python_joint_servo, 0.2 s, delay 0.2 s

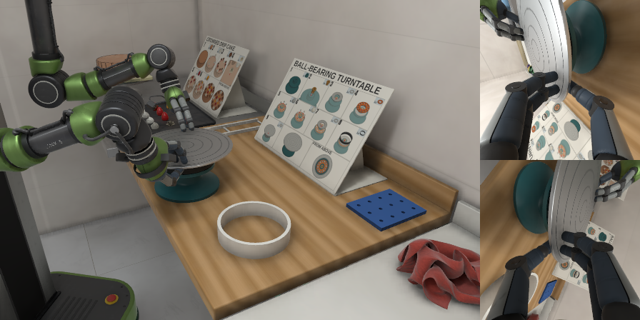R joints -4 4 107 17 -97 -79, 520 -41 124, 16 85 -51, -11 53 84, 4, tips 0 -13 145, 12 11 146, -12 6 146. L joints 15 -12 122 16 -95 -73, 473 177 122, 51 -70 -50, -12 52 -85, 4, tips 0 12 146, 12 -11 146, -12 -7 146. Torso joints 662. Base. Camera 793 -778 522, -15 88 -45, 98 17 0
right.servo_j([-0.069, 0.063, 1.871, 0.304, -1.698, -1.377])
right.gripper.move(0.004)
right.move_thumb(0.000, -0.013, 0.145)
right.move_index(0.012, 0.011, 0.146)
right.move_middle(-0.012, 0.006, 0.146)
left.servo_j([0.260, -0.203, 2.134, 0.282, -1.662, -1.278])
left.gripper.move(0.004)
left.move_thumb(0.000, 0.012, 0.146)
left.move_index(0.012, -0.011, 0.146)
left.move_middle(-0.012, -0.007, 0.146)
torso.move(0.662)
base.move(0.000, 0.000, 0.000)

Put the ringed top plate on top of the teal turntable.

right.servo_j([-0.071, 0.055, 1.854, 0.295, -1.672, -1.386])
right.gripper.move(0.000)
right.move_thumb(0.000, 0.004, 0.137)
right.move_index(0.012, 0.000, 0.142)
right.move_middle(-0.012, -0.002, 0.142)
left.servo_j([0.256, -0.208, 2.114, 0.271, -1.637, -1.285])
left.gripper.move(0.000)
left.move_thumb(0.000, -0.006, 0.137)
left.move_index(0.012, 0.000, 0.141)
left.move_middle(-0.012, 0.000, 0.143)
